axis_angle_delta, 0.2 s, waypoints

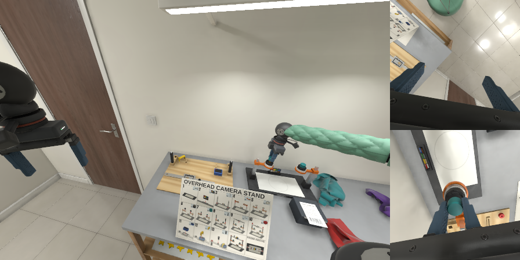R 607 -682 224, 2 4 -100, -87 50 0, 26. L 499 252 538, 0 0 -100, 0 100 0, 110. Base. Camera 146 -29 797, 83 -25 -50, -29 -96 0

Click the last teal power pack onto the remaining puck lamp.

right position: 0.0 -0.1 -0.5; rotation: -0.73 -0.50 -0.46 0.1; gripper: 0.0
left position: 0.0 0.0 0.0; rotation: -0.63 -0.77 -0.08 0.1
base: 0.0 0.0 0.0
